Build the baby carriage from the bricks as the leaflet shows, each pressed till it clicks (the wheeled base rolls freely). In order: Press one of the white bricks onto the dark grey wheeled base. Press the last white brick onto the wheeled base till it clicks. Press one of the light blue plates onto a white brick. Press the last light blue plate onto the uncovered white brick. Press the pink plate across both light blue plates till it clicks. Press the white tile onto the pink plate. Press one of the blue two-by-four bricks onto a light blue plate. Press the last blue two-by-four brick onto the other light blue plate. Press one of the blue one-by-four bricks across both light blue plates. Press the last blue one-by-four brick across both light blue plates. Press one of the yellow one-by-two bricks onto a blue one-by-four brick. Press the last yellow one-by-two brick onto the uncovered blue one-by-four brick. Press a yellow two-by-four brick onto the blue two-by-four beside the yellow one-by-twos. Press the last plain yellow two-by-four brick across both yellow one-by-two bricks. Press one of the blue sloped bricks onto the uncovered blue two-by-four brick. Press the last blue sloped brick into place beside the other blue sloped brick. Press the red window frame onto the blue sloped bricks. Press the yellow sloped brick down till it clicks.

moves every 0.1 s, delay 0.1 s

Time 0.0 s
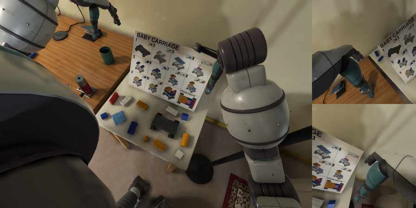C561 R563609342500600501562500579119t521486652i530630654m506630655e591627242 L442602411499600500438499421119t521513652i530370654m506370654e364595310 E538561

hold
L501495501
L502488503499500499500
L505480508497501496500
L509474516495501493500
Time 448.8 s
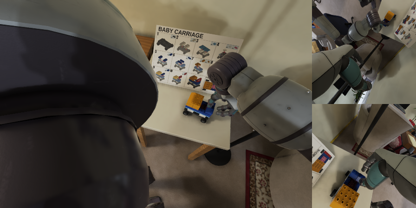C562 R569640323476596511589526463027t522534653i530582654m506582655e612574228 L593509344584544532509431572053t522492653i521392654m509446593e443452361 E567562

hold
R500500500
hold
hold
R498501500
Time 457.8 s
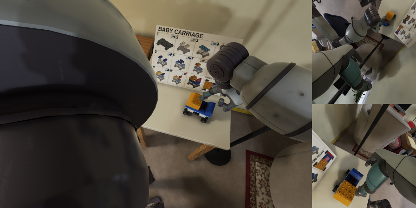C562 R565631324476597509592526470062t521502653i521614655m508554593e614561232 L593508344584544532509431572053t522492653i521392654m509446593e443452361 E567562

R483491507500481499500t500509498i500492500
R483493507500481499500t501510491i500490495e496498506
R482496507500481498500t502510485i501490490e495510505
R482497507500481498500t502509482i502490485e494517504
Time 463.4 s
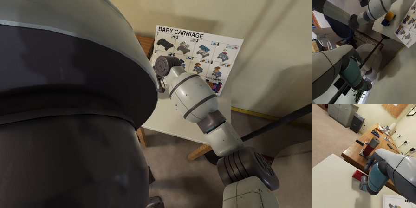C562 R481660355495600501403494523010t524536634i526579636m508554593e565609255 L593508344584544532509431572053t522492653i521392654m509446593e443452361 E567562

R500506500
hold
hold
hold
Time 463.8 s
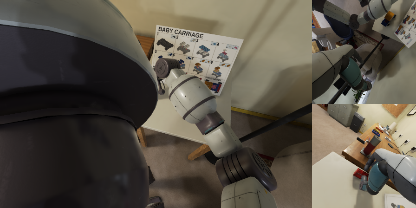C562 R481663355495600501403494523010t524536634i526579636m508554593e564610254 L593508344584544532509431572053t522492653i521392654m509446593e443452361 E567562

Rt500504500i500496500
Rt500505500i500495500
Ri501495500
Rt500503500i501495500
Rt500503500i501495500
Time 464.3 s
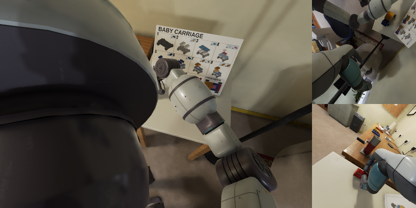C562 R481663355495600501403494523003t524541634i527575636m508554593e564610254 L593508344584544532509431572053t522492653i521392654m509446593e443452361 E567562

Ri500499500
Rt500500498i500498498m500500499
Rt500502498i500497498m500500497
Rt500501498m500499496
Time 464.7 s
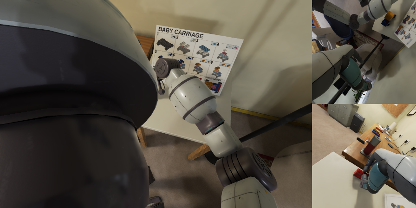C562 R481663355495600501403494523001t524542634i527573636m508554593e565610254 L593508344584544532509431572053t522492653i521392654m509446593e443452362 E567562

Rt501504499i501496499m500500496
Ri501495498m500500496
Rt501505498m500500496
Ri501494497m500500496
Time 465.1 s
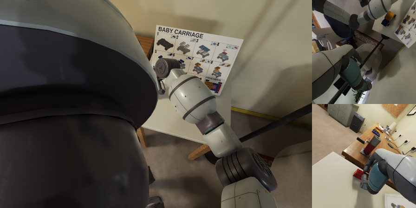C562 R481663355495600501403494523001t524541633i527572636m509554588e565610254 L593508344584544532509431572053t522492653i521392654m509446593e443452362 E567562

R501496500t500506497m500500496
R502488499
R510478497500501501500t500507497i501493496m500500497
R522471493500502500500
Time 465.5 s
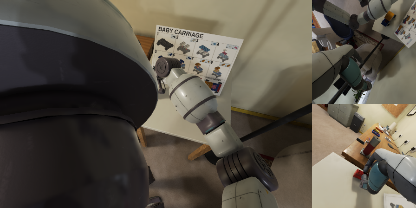C562 R482661355495600501403494523001t524541633i527572636m509554583e565610254 L593508344584544532509431572053t522492653i521392654m509446593e443452361 E567562

R534469490500503500500t501507497m500501497
R540468487500504500500e534488482
R545470486500504500500
R546471486499504500500e540478480
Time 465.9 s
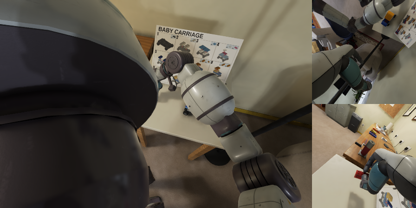C562 R494648351494600502404494527002t524541633i527572635m509555580e576606249 L593508344584544532509431572053t522492653i521392654m509446593e443453362 E567562

R547473486499504500500e542472480
R548474485499504500500e544464479
R548477484499504501500e541465476
R549478485499505501500e535473474
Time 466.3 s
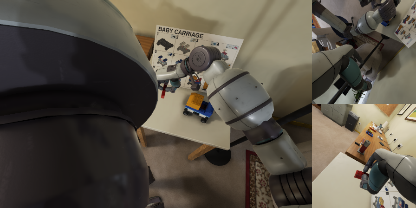C562 R513637345495600503406494533002t524541633i527572635m509555579e594595240 L593508344584544532509431572053t522492653i521392654m509446593e443453362 E567562

R549480485499505500500
R550481484499504500500
R551483484500504500500
R552487484499504500500
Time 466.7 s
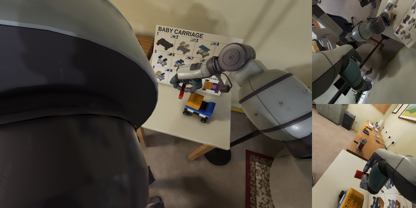C562 R534628339495600503408494539002t524541633i527572635m509555579e606586228 L593508344584544532509431572053t522492653i521392654m509446593e442453362 E567562

R552492484499504500500e517490470
R552498484499504500500
R547509485499504500500
R538520488500504500500
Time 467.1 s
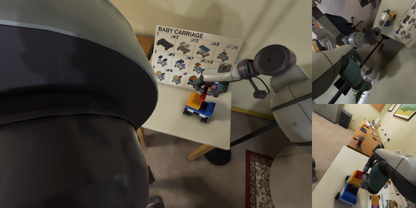C562 R556624332494600502411494545002t524541633i527572635m509555579e614583215 L593508344584544532509431572053t522492653i521392654m509446593e443453362 E567562

R526526492
R512526496
R503518500499501499500
hold
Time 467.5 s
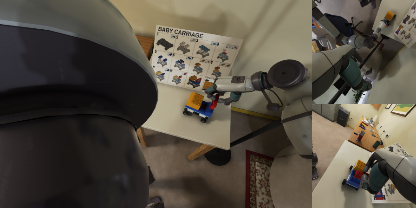C562 R568633328494600503413493548002t524541633i527572635m509555579e614587208 L593508344584544532509431572053t522492653i521392654m509446593e442453362 E567562

R500502500
hold
hold
hold
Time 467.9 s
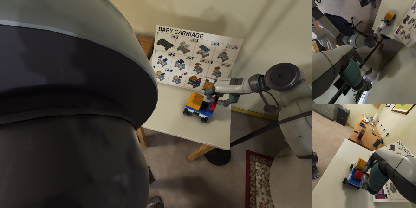C562 R568636328495600502413495549002t524541633i527572635m509555579e613588207 L593508344584544532509431572053t522492653i521392654m509446593e443452361 E567562

R501500500495501501500
R502500500490503502500e501489514
R503500501487504503500
R504501500487503502500
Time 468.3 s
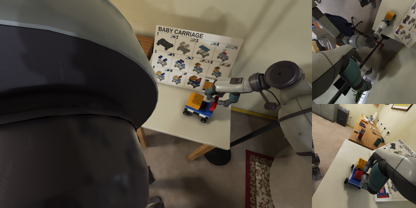C562 R568636328493600495414497551002t524541633i527572635m509555579e613586210 L593508344584544532509431572053t522492653i521392654m509446593e443452362 E567562

R502504499492502501500
R501505500497501500500
hold
hold
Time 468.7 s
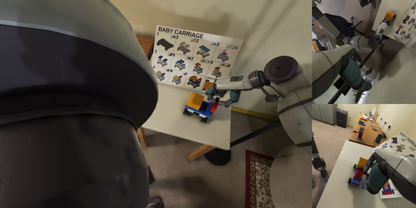C562 R569637327491598484416501554002t524541633i527572635m509555579e613584214 L593509344584544532509431572053t522492653i521392654m509446593e443452361 E567562

R500500500
hold
hold
R500501500
R500502500499499500500
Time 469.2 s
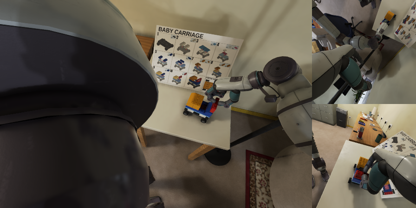C562 R569638327491598484416501554002t524541633i527572635m509555579e613585215 L593509344584544532509431572053t522492653i521392654m509446593e443452361 E567562

R500502500
R500502501
R499502500
R499502499
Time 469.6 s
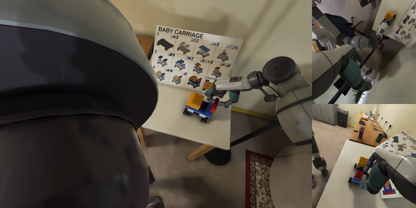C562 R569638327491598482415502553002t524541633i527572635m509555579e613585215 L593509344584544532509431572053t522492653i521392654m509446593e443452362 E567562

hold
hold
hold
hold
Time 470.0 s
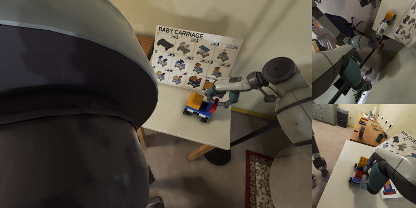C562 R569639327491598483415502553002t524541633i527572635m509555579e613585215 L593509344584544532509431572053t522492653i521392654m509446593e443453362 E567562

hold
Li500499500m500500501
Lt500505501i502493501m499498514
Lt500513501i505486501m498487539
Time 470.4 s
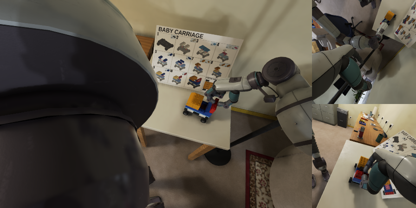C562 R569639327491598483415502553002t524541633i527572635m509555579e613585215 L593509344584544532509431572054t521493653i521391654m509446594e443453362 E567562

Lt500516500i507486500m497452556
Lt500515498i506487499m498429544
Li504492498m499440520
Lm500470503
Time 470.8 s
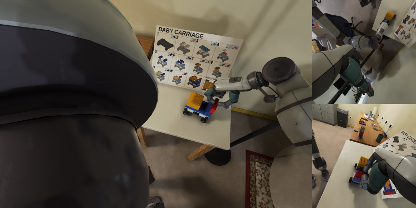C562 R569639327491598483415502553002t524541633i527572635m509555579e613585215 L593509344584544532509431572109t521511653i529373654m506389655e443453362 E567562

Lm500490499
hold
L499496500
Rt502507497i501493497m500501499 L498488500m500499500
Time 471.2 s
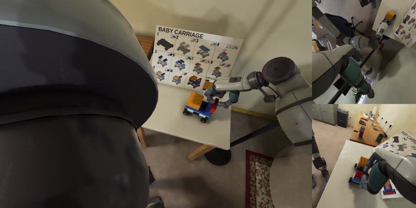C562 R569639327491598483415502553002t524541633i527572635m509555579e613585215 L593509344584544532509431572119t521513652i530370653m506371654e443453362 E567562

L489481500498498502500
L476478500496496504500
L464484501494493506500
L457497501492491508500
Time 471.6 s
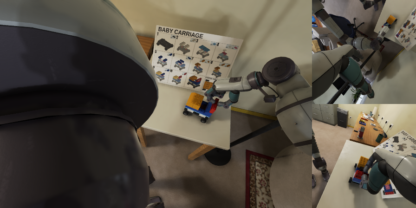C562 R569639327491598483415502553002t524541633i527572635m509556579e612585215 L586501344581548533509434574119t521513652i530370653m506370654e438453360 E567562

L456512501490489510500
L459524502489489510500
L464532502489489510500
L467537502489489509500
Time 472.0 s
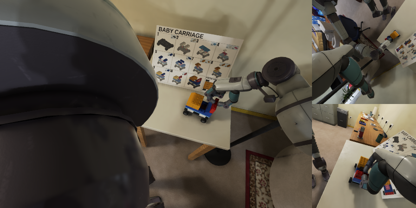C562 R569639327491598483415502553002t524541633i527572635m509556579e613585215 L568507345569563536505446584119t521513652i530370653m506370654e426456358 E567562

L471540501489489509500
L474543501488489509500
L477545501488489508500
L480546502488489508500
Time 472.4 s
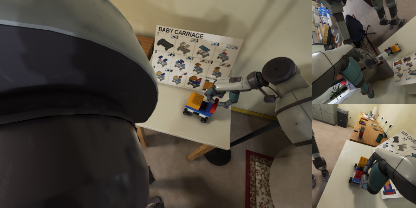C562 R569639327491598483415502553002t524541633i527572635m509556579e613585215 L556525346555576535496461592119t521513652i530370653m506370654e419462359 E567562

L482547502488489507500
L484548502487489507500
L486549501487489506500
L488549502487489505500
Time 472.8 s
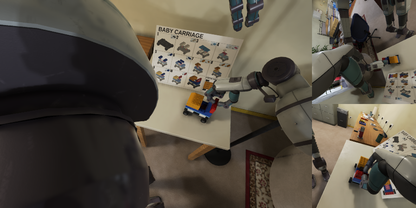C562 R569639327491598483415502553002t524541633i527572635m509556579e613585215 L548545346542587528484477596119t521513652i530370653m506370654e416467361 E567562

L489550502487489505500e500518512
L490550502487490505500
L491551503487490504500
L492550503487489504500
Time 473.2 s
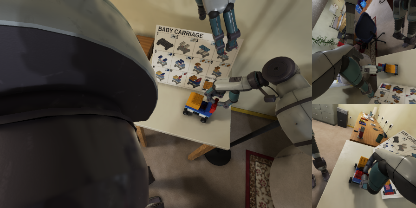C562 R569638327491598483415502553002t524541633i527572635m509556579e613585215 L542566346532593516470494595119t521513652i530370653m506370654e416474366 E567562

L492551502487489503500
L494552502487489502500
L494552502487490502500
L495552503486490502500
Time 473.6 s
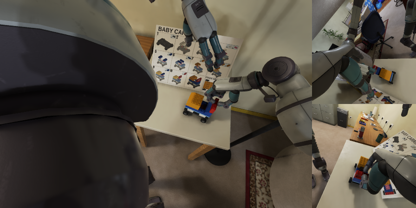C562 R569638327491598483415502553002t524541633i527572635m509556579e613585215 L539588346527596502455510589119t521513652i530370653m506370654e417484373 E567562

L496552502487489501500
L497553502487489501500
L496553502487489500500
L497553503487489500500
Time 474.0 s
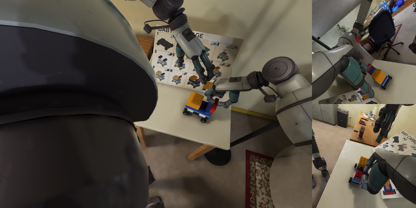C562 R569638327491598483415502553002t524541633i527572635m509556579e613585215 L537610346526596487442527577119t521513652i530370653m506370654e418500380 E567562

L498552502488490500500
L498550501490492499500
L499544501493494499500
L500535501496497500500
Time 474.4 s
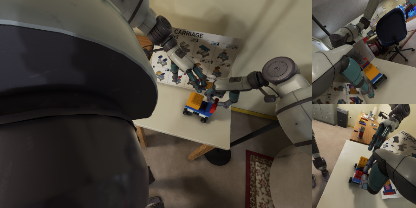C562 R569638327491598483415502553002t524541633i527572635m509556579e613585215 L536631346530592474433539563119t521513652i530370653m506370654e420518385 E567562

L500523500499499500500
L500511500
L500502500
hold
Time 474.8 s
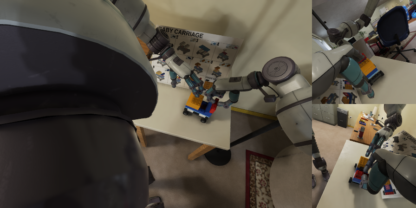C562 R569638327491598483415502553002t524541633i527572635m509556579e613585215 L536640347531591473432541561119t521513652i530370653m506370654e422525387 E567562

hold
L498500499500499501500
L496502498
L497507498500499501500
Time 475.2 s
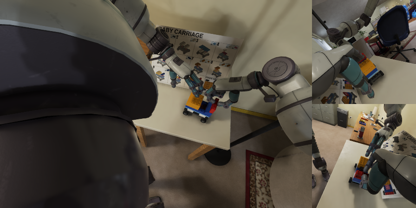C562 R569638327491598483415502553002t524541633i527572635m509556579e613585215 L536639346530592473431540560119t521513652i530370653m506370654e422525387 E567562

L499512499
L500512500
L500509501
L500506501
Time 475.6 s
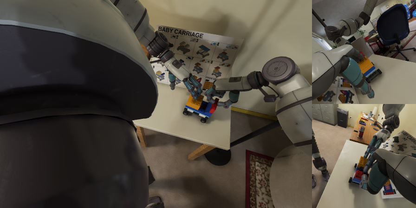C562 R569638327491598483415502553002t524541633i527572635m509556579e613585215 L535644346530592474431540560119t521513652i530370653m506370654e423527388 E567562

L500504500
L500503500
L500502500
hold
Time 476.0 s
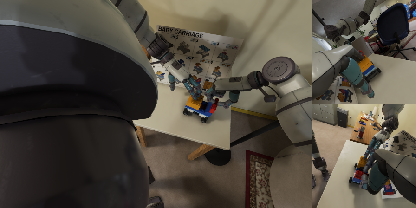C562 R569638327491598483415502553002t524541633i527572635m509556579e613585215 L535645346530592474431540560119t521513652i530370653m506369654e424528388 E567562

L501501500500500500500
hold
hold
hold
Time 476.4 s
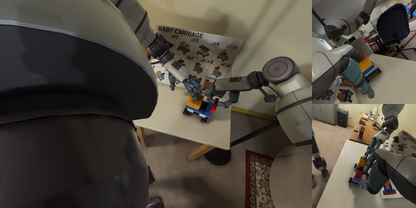C562 R569638327491598483415502553002t524541633i527572635m509556579e613585215 L535645346530592473431540560119t521513652i530370653m506369654e424529388 E567562

R500504500
R500507500
R500509500 Lm500501500
R500509500
R500510499
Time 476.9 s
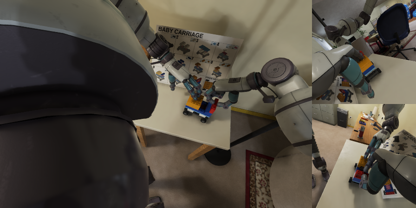C562 R569639327491598483415502553002t525541633i527572635m509556579e612586215 L535645346530592473431540560119t521513652i530370653m506370654e424529388 E567562

R500511499
R500511499
Lm501501501
hold
